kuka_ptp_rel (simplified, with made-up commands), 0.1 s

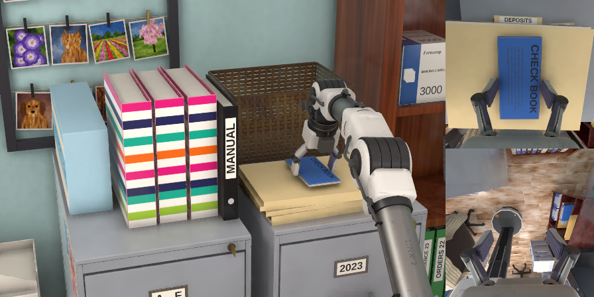R joints 152 0 94 0 -58 0, 565 -249 -29, 0 0 -100, 0 -100 0, 96. L joints 133 -8 42 4 -70 4, 758 157 75, 35 -1 -94, -4 -100 0, 79. Torso joints 845. Camera -738 810 761, 90 -26 -36, -28 -96 -1

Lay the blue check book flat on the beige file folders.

R: PTP_REL {A1 -0.17, A2 0.01, A3 -0.21, A4 -0.01, A5 -0.08, A6 0.00}
L: PTP_REL {A1 -0.19, A2 0.01, A3 0.15, A4 -0.02, A5 0.30, A6 -0.02}
L: GRIP(73.5)
